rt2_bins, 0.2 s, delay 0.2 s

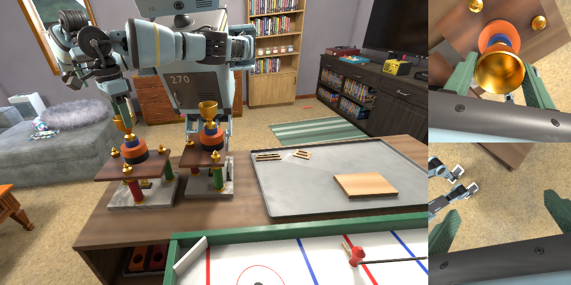R 361 -266 1140, 12 23 -97, 88 -47 0, 110. L 575 -43 1072, 0 0 -100, -58 -82 0, 57. Base. Camera 1039 363 1301, -82 -25 -52, -23 97 -10

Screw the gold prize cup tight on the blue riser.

0 128 128 128 128 128 128 0 128 128 128 128 128 129 98 128 128 128
